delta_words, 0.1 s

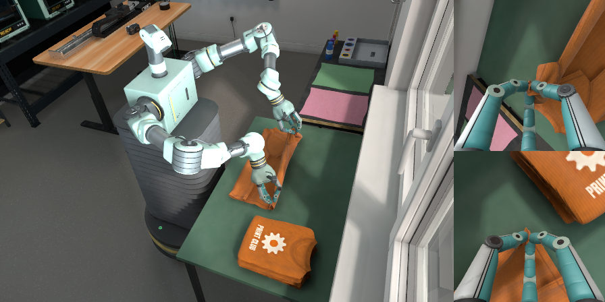R 82 1037 819, 26 88 -39, -96 26 -4, 1, tips 0 -11 145, 6 4 144, -6 5 144. L 215 958 1132, 46 86 -22, -76 25 -59, 4, tips 0 11 144, 8 -5 144, -8 -5 144. Base. Camera 1094, -6 68 73, 100 9 0

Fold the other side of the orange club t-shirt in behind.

R left 3 away 1 tipnear 1 tipright 2 close 1t500506497i495496497m505495497 L left 13 down 2 away 7 tipaway 0 close 4t500487492i482510487m517510487 B500500500
